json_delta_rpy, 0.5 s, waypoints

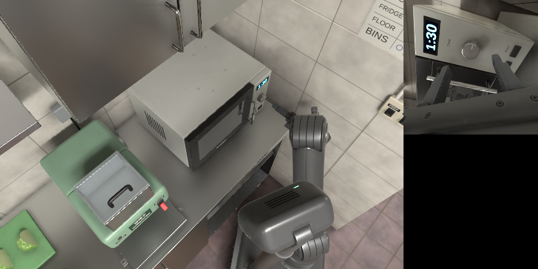R 584 174 1007, 52 85 0, 43 -26 -86, 70. Camera -232 276 2139, 47 15 -87, 24 -97 -4

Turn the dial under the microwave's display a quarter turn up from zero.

{"arm": {"position": {"x": -1.0, "y": -1.3, "z": -0.4}, "rotation": {"roll": 0.0, "pitch": 0.0, "yaw": 0.1}}}
